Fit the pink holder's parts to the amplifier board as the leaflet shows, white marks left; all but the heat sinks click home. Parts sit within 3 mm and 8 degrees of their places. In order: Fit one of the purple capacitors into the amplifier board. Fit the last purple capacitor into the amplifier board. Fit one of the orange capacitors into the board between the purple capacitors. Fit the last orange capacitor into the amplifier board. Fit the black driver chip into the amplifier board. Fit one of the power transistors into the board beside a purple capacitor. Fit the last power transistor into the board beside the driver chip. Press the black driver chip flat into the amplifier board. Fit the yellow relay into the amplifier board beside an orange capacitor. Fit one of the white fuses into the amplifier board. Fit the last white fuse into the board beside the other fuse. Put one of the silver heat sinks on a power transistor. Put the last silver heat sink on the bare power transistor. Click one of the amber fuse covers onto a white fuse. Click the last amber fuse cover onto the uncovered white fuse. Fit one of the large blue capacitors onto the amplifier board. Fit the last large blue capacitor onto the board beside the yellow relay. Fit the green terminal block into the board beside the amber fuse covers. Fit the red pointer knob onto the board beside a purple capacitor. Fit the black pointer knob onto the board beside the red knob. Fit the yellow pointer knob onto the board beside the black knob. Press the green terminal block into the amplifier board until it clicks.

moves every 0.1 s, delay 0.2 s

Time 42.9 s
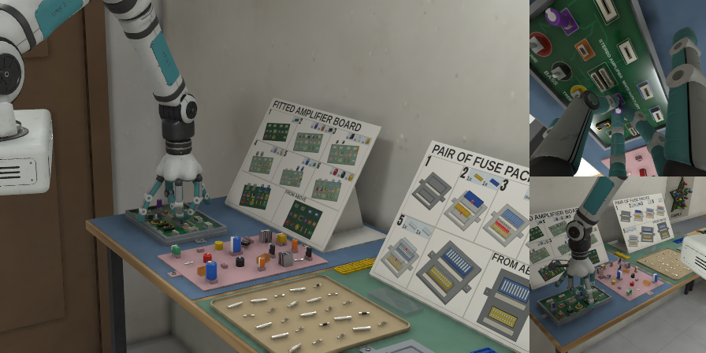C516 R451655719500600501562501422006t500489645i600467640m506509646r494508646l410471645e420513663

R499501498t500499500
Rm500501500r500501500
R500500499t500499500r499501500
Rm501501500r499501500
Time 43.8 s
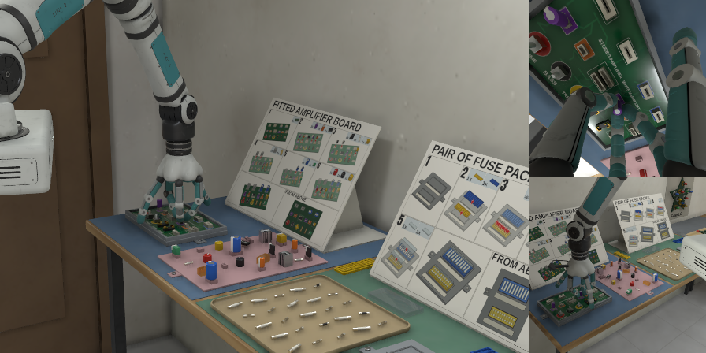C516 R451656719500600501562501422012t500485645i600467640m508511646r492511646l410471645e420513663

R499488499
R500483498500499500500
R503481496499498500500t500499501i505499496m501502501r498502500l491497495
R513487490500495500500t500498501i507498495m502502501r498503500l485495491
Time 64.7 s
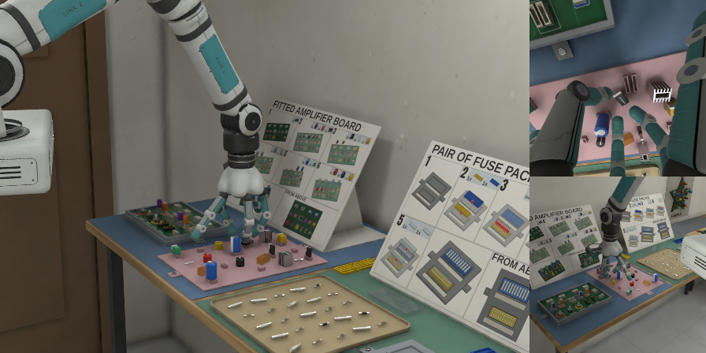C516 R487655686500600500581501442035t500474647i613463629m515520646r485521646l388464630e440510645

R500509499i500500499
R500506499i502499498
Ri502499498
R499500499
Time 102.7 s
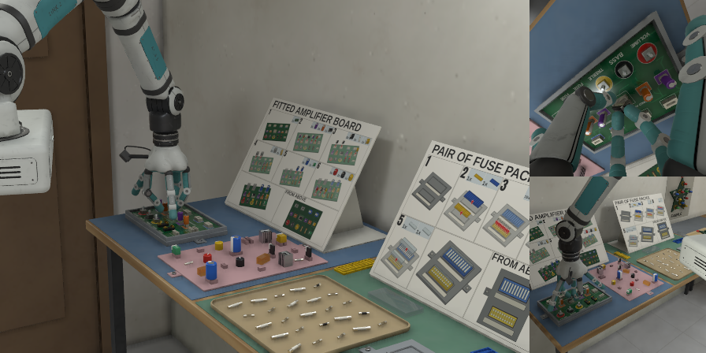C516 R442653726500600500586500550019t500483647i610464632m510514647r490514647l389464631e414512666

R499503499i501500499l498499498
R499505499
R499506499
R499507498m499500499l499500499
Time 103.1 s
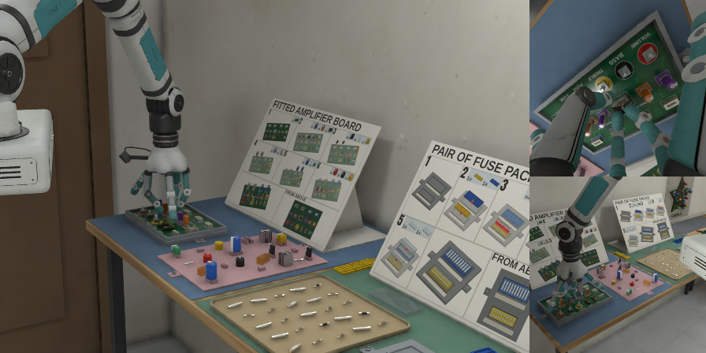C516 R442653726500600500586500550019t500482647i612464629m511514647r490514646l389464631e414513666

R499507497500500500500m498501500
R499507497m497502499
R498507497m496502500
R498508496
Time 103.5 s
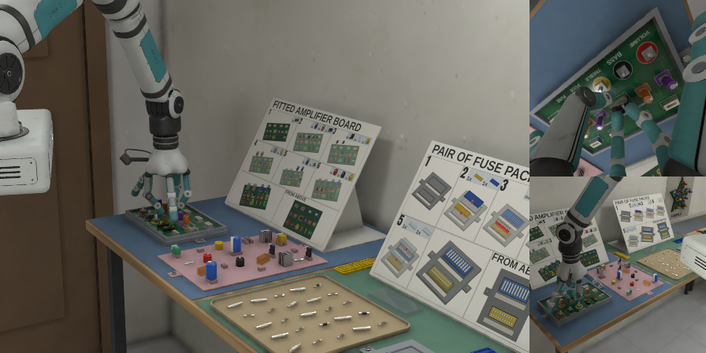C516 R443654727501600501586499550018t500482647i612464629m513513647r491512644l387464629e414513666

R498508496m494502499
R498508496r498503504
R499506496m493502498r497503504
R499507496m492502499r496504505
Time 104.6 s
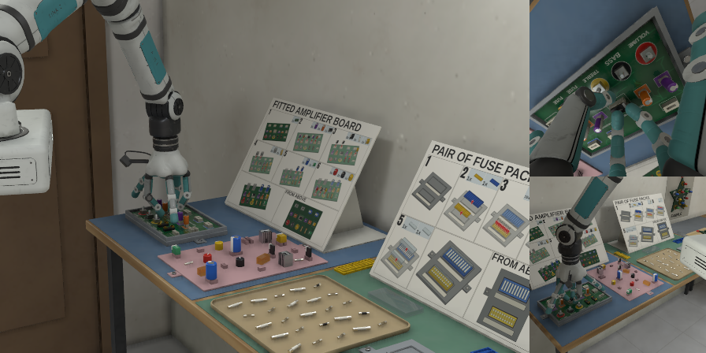C516 R443655727501600501586499551018t500482647i612464629m513514647r492511645l387464629e414514667

R499505494
R499502494m490500497r493512506
R500498494m489500497r492512506
R506492491t500502499m488497496r492510505
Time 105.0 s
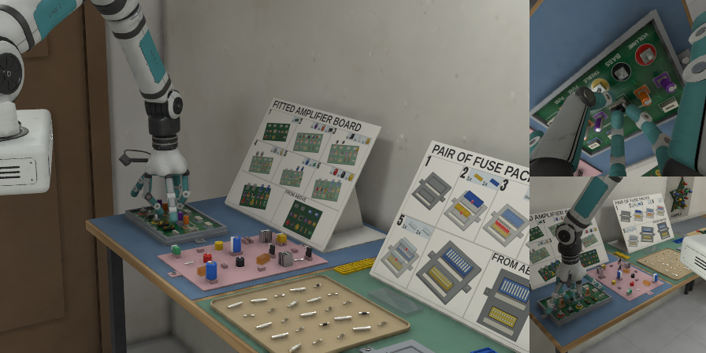C516 R442655727501600501586499551020t500482647i612464629m512517648r491512647l387464629e414514667

R515485485m487495495
R528484476499501500500r498501500
R542490465m484497494r504494496
R550496462499500499500m504498500r506492495
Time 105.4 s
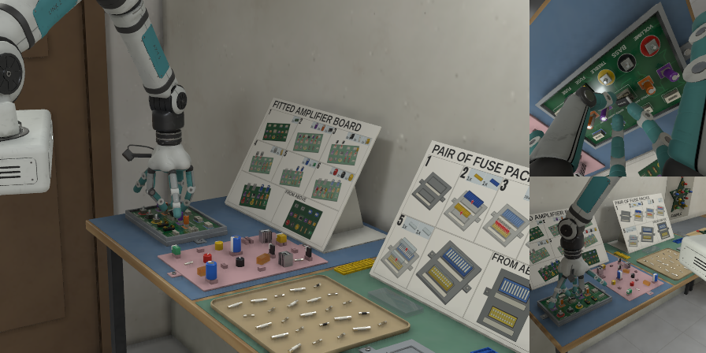C516 R446651723500600500586500551024t500484646i612464629m507515647r484522651l387464629e415511664

R552500459498500499500m509500502
R553500458498500499500m507501503
R554500458498500499500m504501502
R554500458
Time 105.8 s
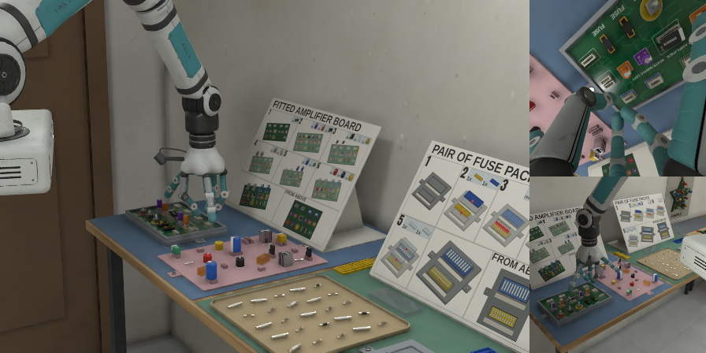C516 R468649706500600498586500551016t500484646i612464629m507512645r490514647l387464629e426508656

R554500457498500499500
R554500457
R553500458498500499500
R553500459
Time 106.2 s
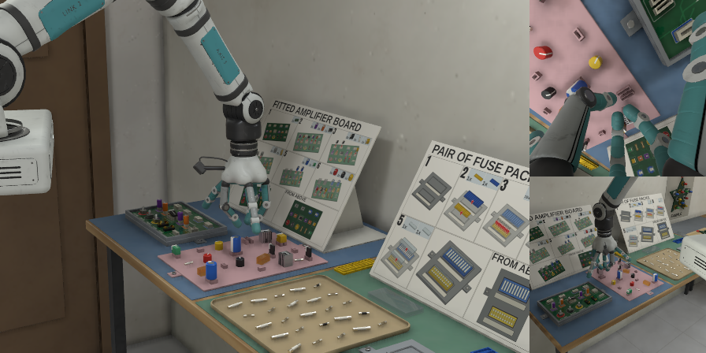C516 R491650688501600496586501551017t500484646i612464629m509513647r490514646l387464629e438510647

R552500460499500498500
R545501464
R534500473499500499500
R521499483
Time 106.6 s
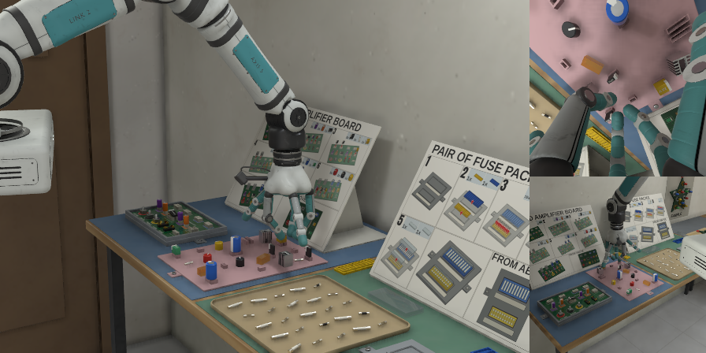C516 R514650670502600495586501551017t500484646i612464629m509513647r490514646l387464629e449515637

R509499492499500499500
hold
R499498499
hold
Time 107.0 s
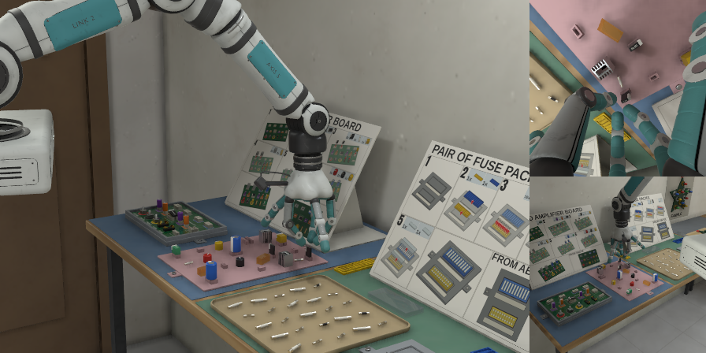C516 R522651664502600493586501551017t500484646i612464629m509513647r490514646l387464629e453519632

hold
hold
R501503503500499499500
R501507507
R501511507
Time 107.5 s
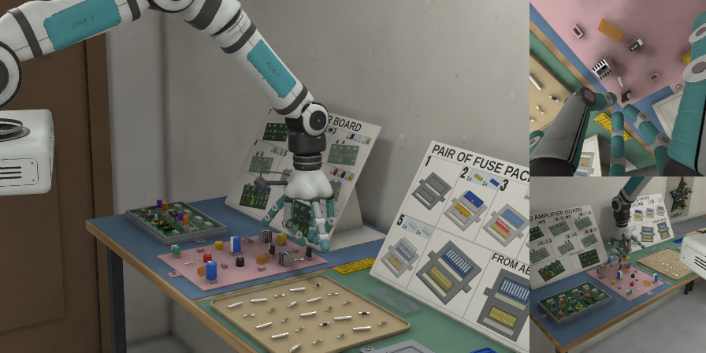C516 R522650663503600493586501551017t500484646i612464629m509513647r490514646l387464629e453519632

R500513503501500500500
R500510500
R499506499
hold
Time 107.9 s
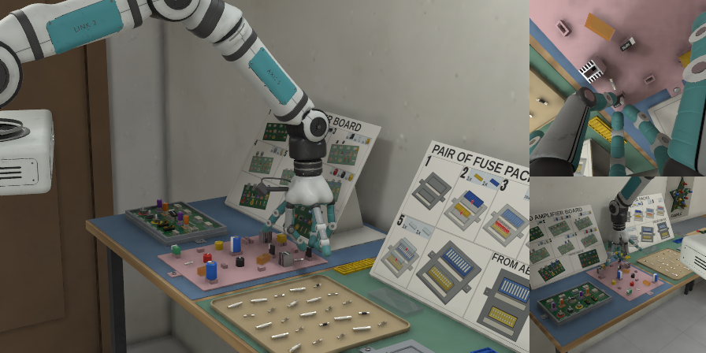C516 R523655666503600494586501552017t500484646i612464629m509513647r490514646l387464629e454524634

R499500500
Rm499498500r501499500
Rt500504500m497496500r503496500
Rm497496500
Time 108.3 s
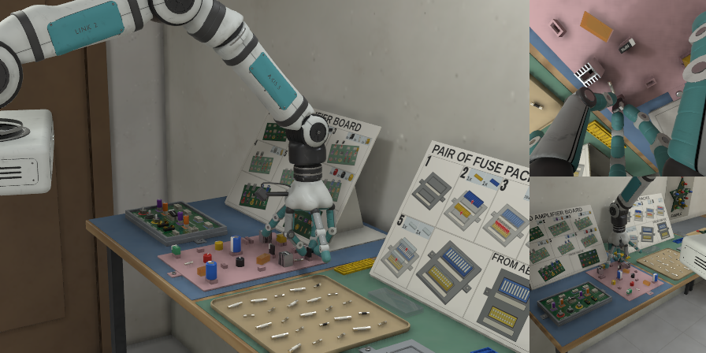C516 R523657666503600494586500552017t500484646i612464629m509513647r490514646l387464629e455525634

Rt500504501m497495500r503496500
Rt500504501m497495500r503496500
Rt500504500m496495500r504496499
Rt500504499m495494501r504495500
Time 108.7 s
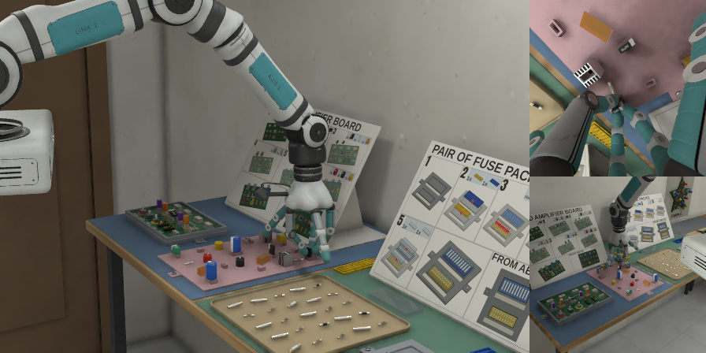C516 R523657666503600494586500552008t500488647i612464629m507509647r492510647l387464629e455525634

Rt500503499m497497498r504496500
R499500498t500510494i498500502m493491492r506493494l503501502
Rt500518488i496501503m489486486r510487488l506502505
Rt500522484i494502505m486482483r513484484l506502505
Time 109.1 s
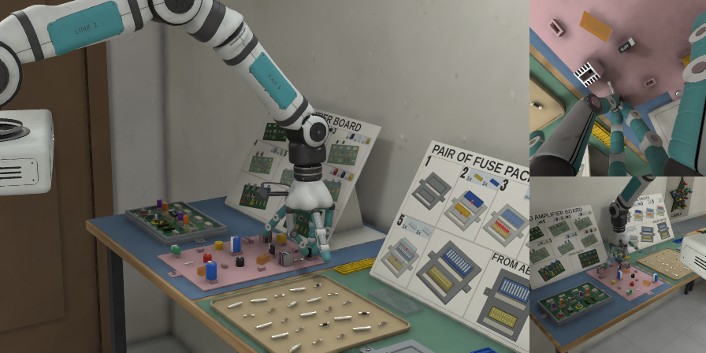C516 R523657666503600494586500552004t500489648i612464629m506507650r493508649l387464629e455525634

Rt500521486i494502505m487483485r512484486l506502505
Rt500520487i494502505l506502505
Ri494502505l506502505
Ri494502504l506502504
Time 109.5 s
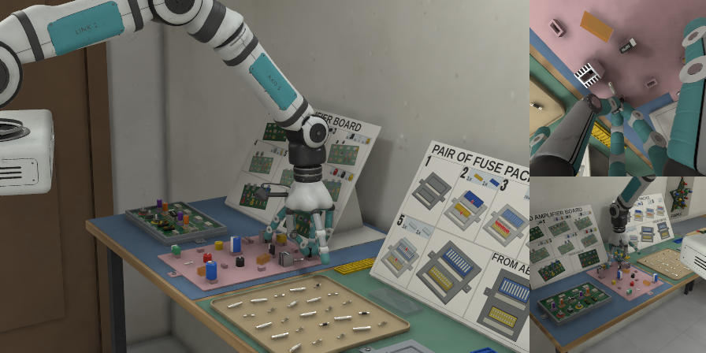C516 R523657666503600494586500552002t500492646i606465634m505507648r494507647l394466635e455525634

R500499499i494502504l506502504
Ri494502504l507502504
Rt500520486i493502504r512485487l507502504
R499496499i493502504l506502503
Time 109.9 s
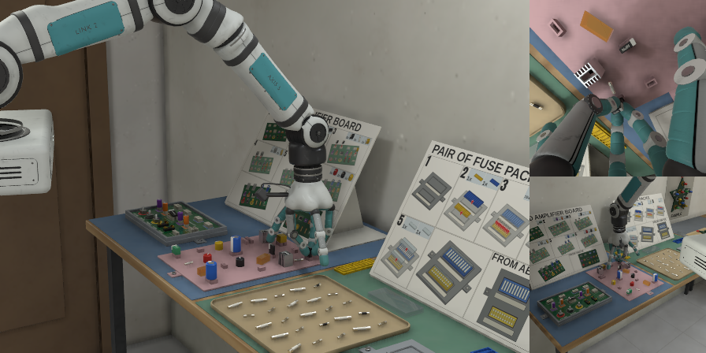C516 R523657666503600494586500552002t500492646i599468639m505507648r494507647l401468640e455525634

R498491500i493502504l505502503
R495484504
R490480509i497501502l503501501
R478483521
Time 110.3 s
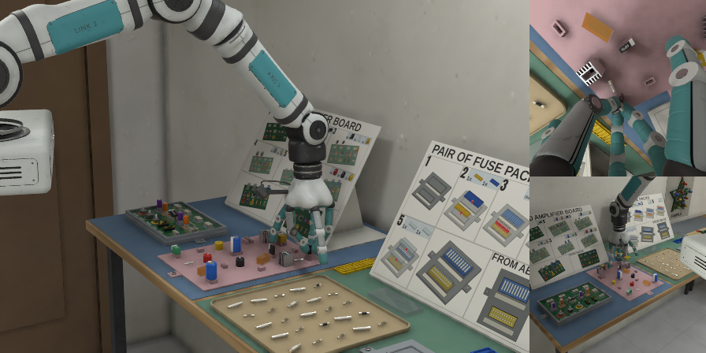C516 R522655667503600494586500552002t500492646i591470644m505507648r494508647l408470644e454524634

R466488533
R457494543
R453498546
R452499548500500500500
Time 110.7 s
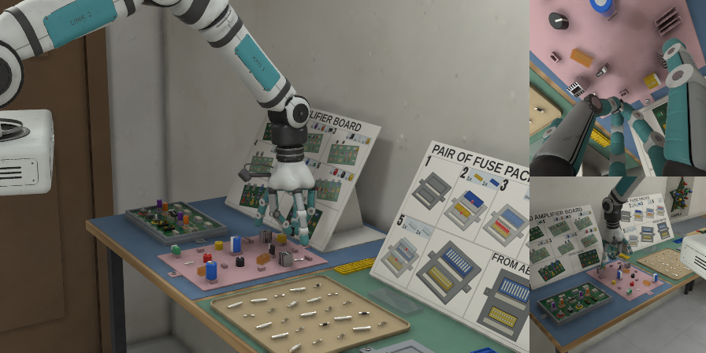C516 R512649678504600494586500552002t500492646i589471645m505507648r494508647l411471645e449517639

R452499548
R451500548
R451500548
R452501548
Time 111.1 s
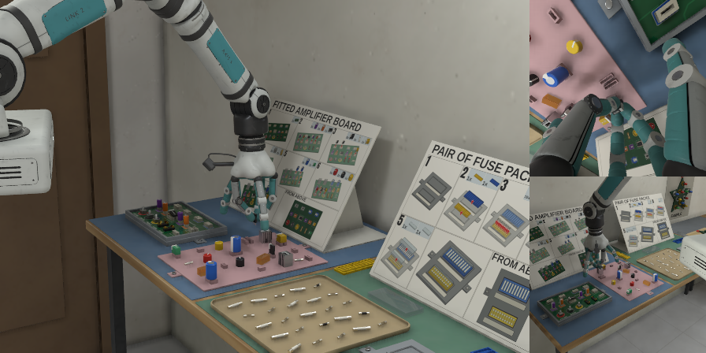C516 R491649700504600493586500552002t500492646i589471645m505507648r494508647l411471645e438515650

R452501548
R452502548
R452503548
R452503547
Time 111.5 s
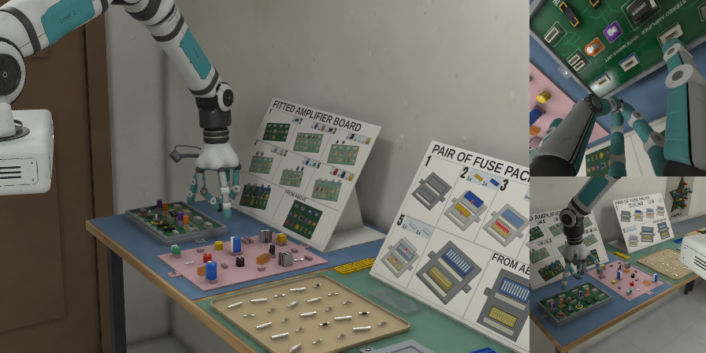C516 R471650722504600493586500552002t500492646i589471645m505507648r494508647l411471645e427518661

R455503544
R464502535
R475501525
R486500513
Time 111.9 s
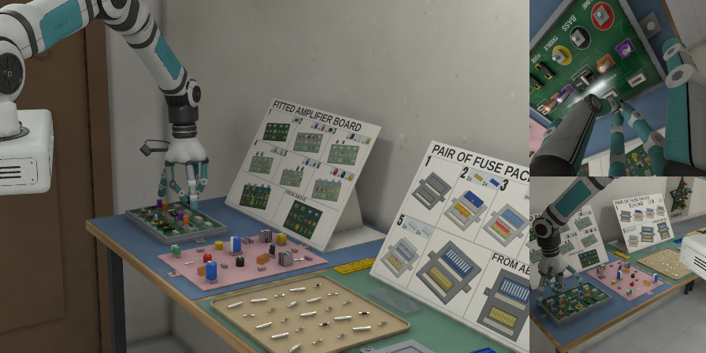C516 R451652742504600493586500552002t500492646i589471645m505507648r494508647l411471645e417526671

hold
R499498500m487483486r512486488
hold
hold
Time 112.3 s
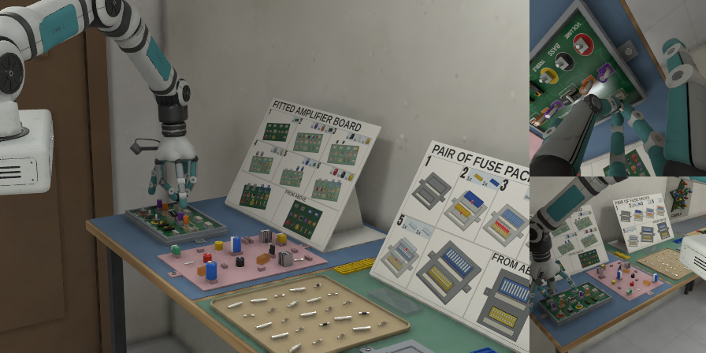C516 R446652747504600494586500552002t500492646i589471645m505507648r494508647l411471645e413530674

hold
R499500498
R499503498500499500500
R500505498
R500505498
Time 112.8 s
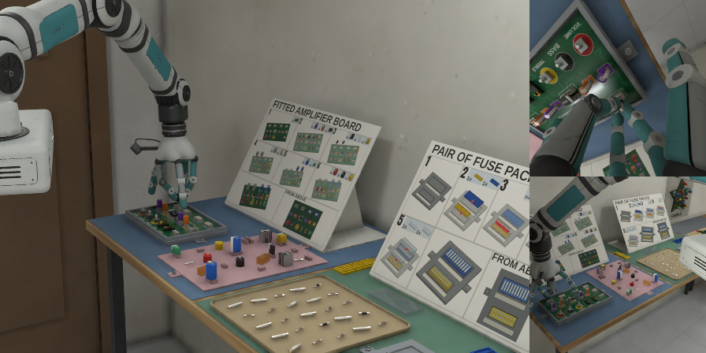C516 R446653748503600494586500552002t500492646i589471645m505507648r494508647l411471645e413530674

R499505498
R499505498
R499506498
R500507498
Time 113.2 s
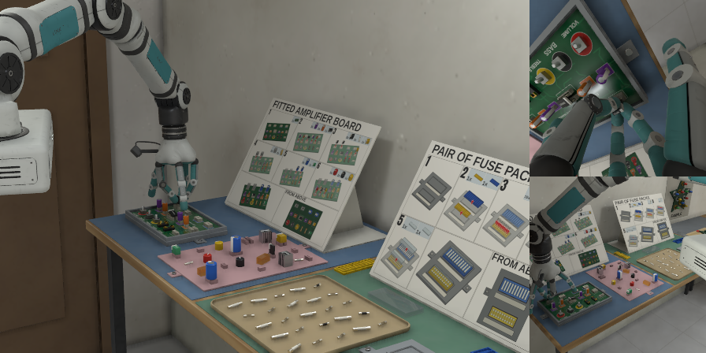C516 R447654748504600494585500552002t500493646i589471645m505507648r494508647l411471645e413532674

R499507497
R499507497
R499506498
R499506497
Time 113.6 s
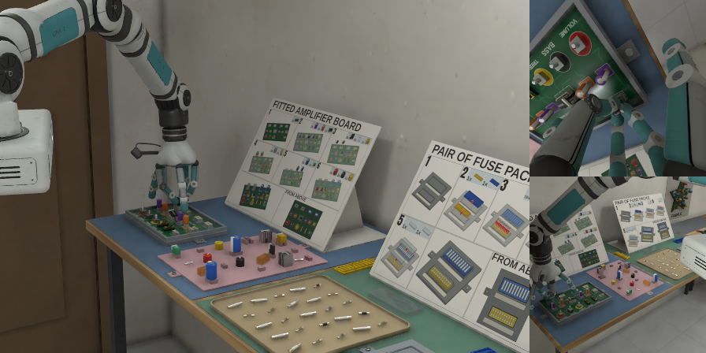C516 R447655748504600494585500552002t500493645i589471645m505508648r494508647l411471645e413533675

R499507497
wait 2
R500501498500500500500t500510494m493491493r507492494
R499502498t500499500m500499500r500499500
Rm500501500r499500500
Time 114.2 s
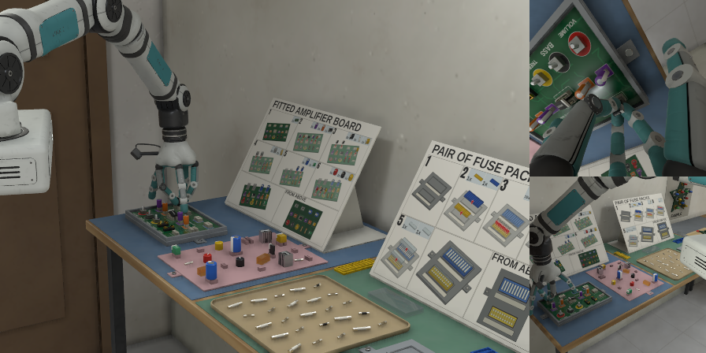C516 R447656748504600494585500552002t500493645i589471645m505508648r494508647l411471645e413533675

R499501497r500501500
Rt500500499m500500499r500501499
Rt500499499i502500499m501501499l498499499
Rt500496499m502503499r498503499
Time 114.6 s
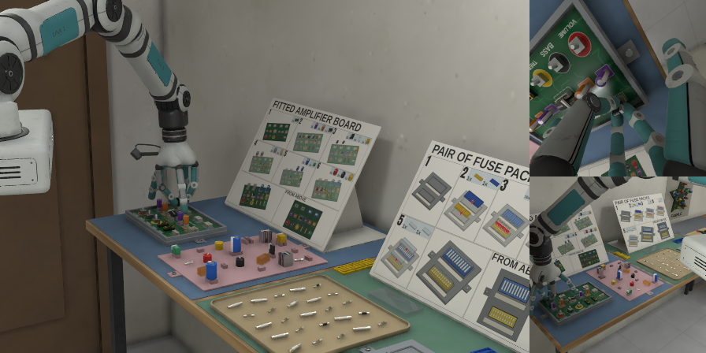C516 R447656747504600494585500552006t500491646i589471645m506509648r492510648l411471645e413533675

Rt500496500r499502500
hold
Rt500499501i508497495m501502500l492497496
R499497499t500498501i513495492m502502500r499501500l485495491
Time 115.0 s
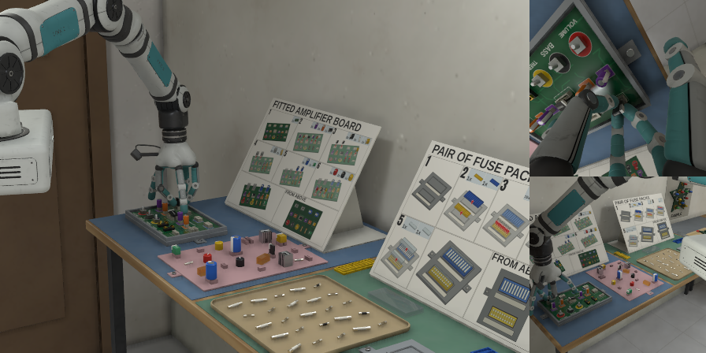C516 R447656747504600494585500552011t500488645i591471645m508511647r491512647l409471644e413533674

R499494499t500498501i517494489l485495490
R500490499t500498501i512496491m501500500l488496491
R501485496i509497493l491497493
R505482491
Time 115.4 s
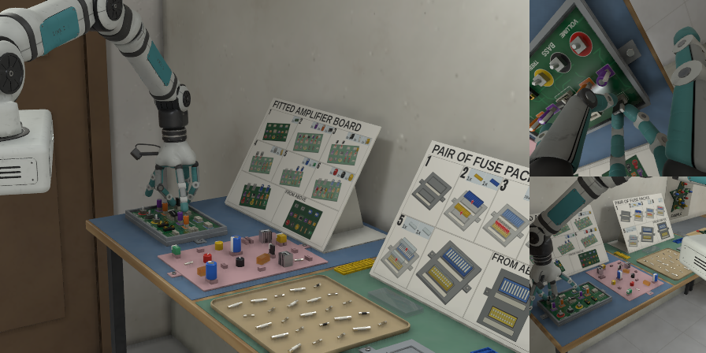C516 R447655747504600494585500552015t500485646i603466637m509514647r491513647l397467637e413532674

R514487479t500499500i504499497l497499497
R524494466l499500499
R534498454501500501500i501500499
R539498447
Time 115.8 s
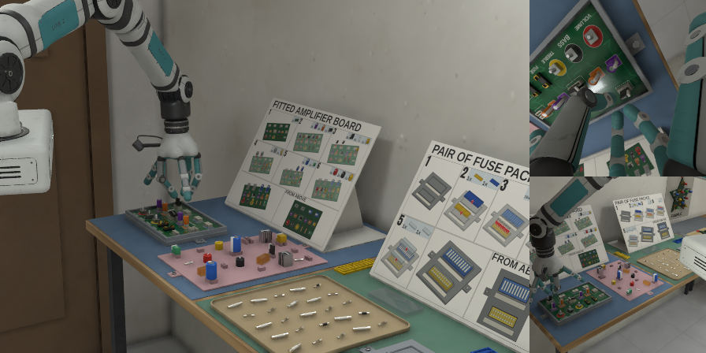C516 R450649743504600494585500553016t500484647i612463630m510513647r490513647l388464630e414525672

R541499444501500501500
R540499444501500500500i502499498
R540499444501500500500
R540498444501500501500
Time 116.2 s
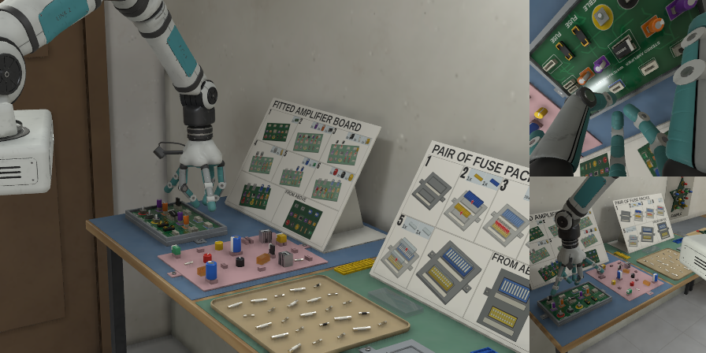C516 R466649721502600496585500553017t500484647i611464631m510513647r490513647l388464629e424515662

R541498444501501501500i501500499
R541499444
R540499445501500500500
R538498446501500500500
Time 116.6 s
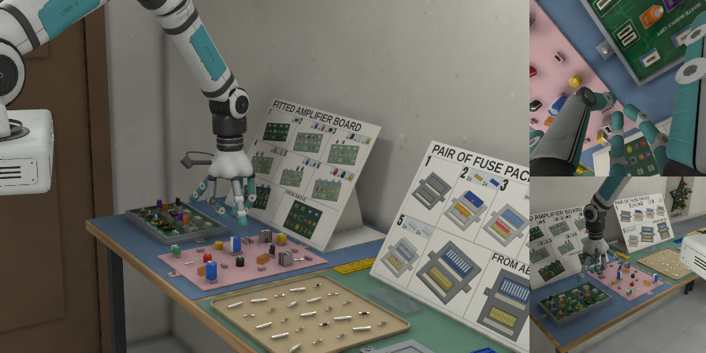C516 R483649697501600498585500552017t500484646i613463629m510513647r490513647l388464629e435510650

R533498454i502499498
R526499464500500500500
R515499478
R506499490i501500499
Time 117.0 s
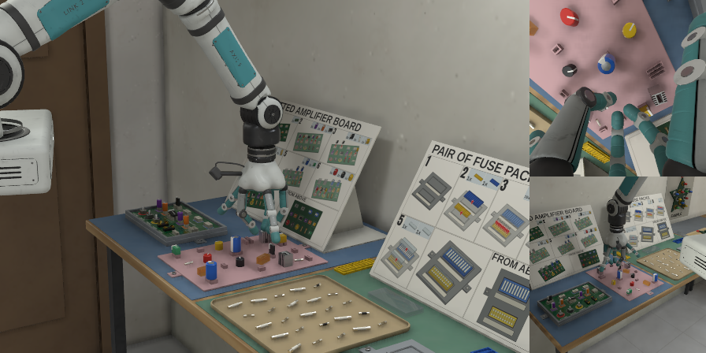C516 R499649675501600500585500552017t500484646i611464631m510513647r490513647l388464629e444508637

R501499497
hold
hold
R499504501
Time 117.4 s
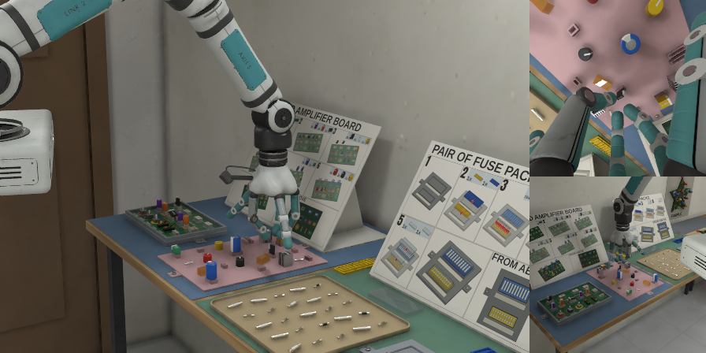C516 R503649669500600500585500552017t500484646i612463630m510513647r490513647l388464629e446509634

R499509503501501500500
R499513503
R499515502
R499512500
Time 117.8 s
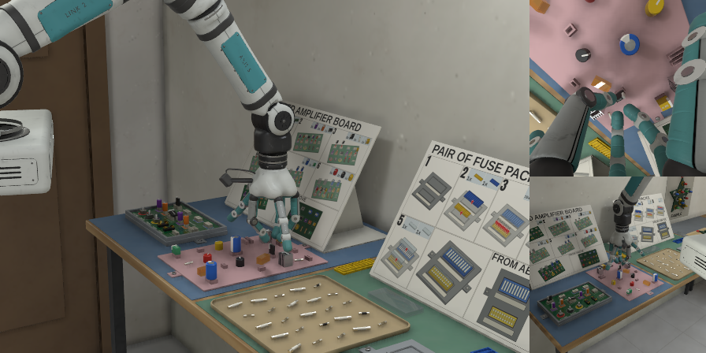C516 R504651669500600500586500552017t500484646i611464631m510513647r490513647l388464629e447510635

R500507499
R500503499500500500500
hold
hold
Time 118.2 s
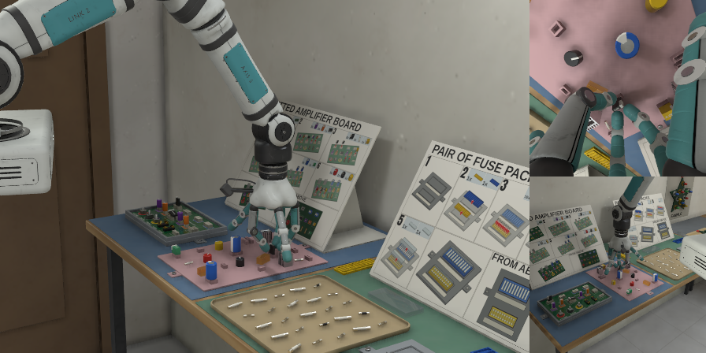C516 R504657670500600500586500551017t500484646i611464631m510513647r490513647l388464629e449514636

Rt500502500m498498500r502498500
R499499499t500505500m496495500r504496500
R499500499
Rt500505500m496495499r504495499
R499499499t500505500m495494501r504495499
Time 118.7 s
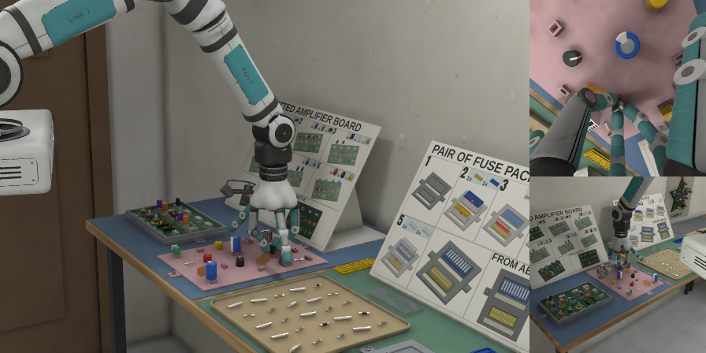C516 R504657670500600500586500551013t500486647i611464631m508512647r492512647l388464629e449515636

Rt500505500m495494501r504494501
Rt500504498m494493499r503496498
Rt500512492i499500501m492490490r508491492l504501504
Rt500519486i496501504m488485484r512485486l506502505
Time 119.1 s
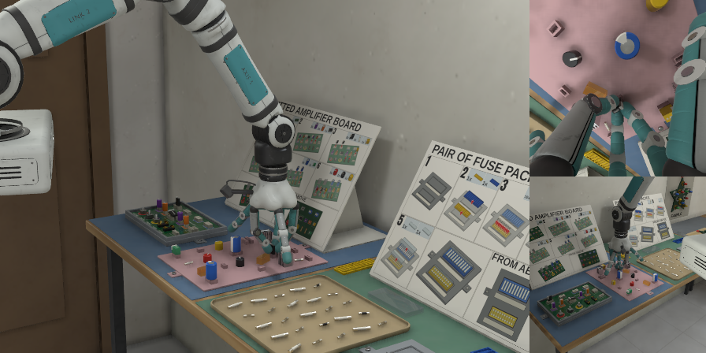C516 R504657670500600500586500551005t500490648i611464631m506508650r493508649l388464629e449515636

Rt500521484i493502506m488484482r513484485l506502505
Rt500521486i493502506m487482484r513483486l506502505
Rt500519487i493502505l506502505
Ri495502504m487482486l506502505
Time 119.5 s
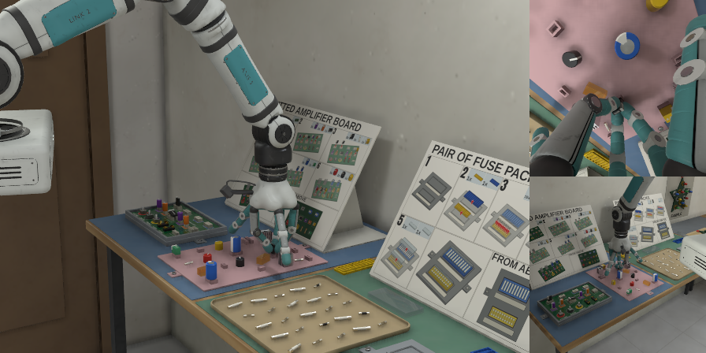C516 R504657670500600500586500551002t500492645i608465634m506507648r494507647l393465634e449515636

Rl506502504
Ri496502503l504501503
Ri498501501r512482486
Rm487483486l503501502
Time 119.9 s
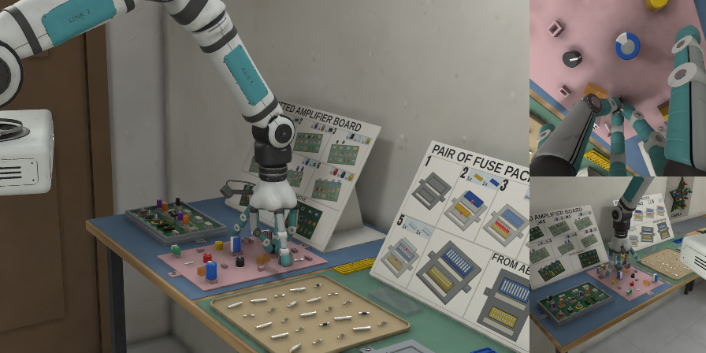C516 R504657670500600500586500551002t500492645i602467639m506507648r494507647l399467639e449515636

Ri499500500l500500499
R499496499i496501502l499500499
R498492501t500520487i495501503l501500500
R493484507i495502503l505502503
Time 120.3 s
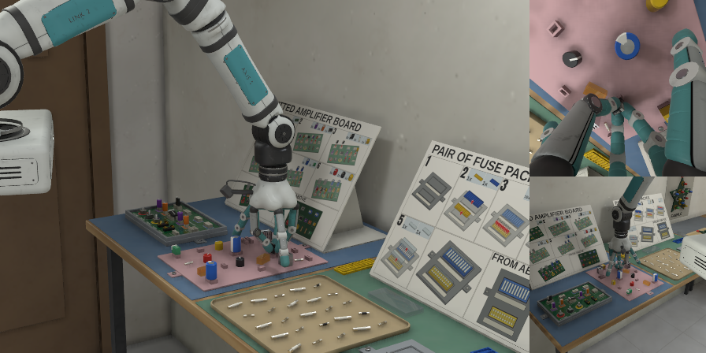C516 R504657670500600500586500551002t500492645i599468640m506507648r494507647l403468642e449515636

R485478517
R474480531
R465487543i498500501m487483487l503501501
R460493550
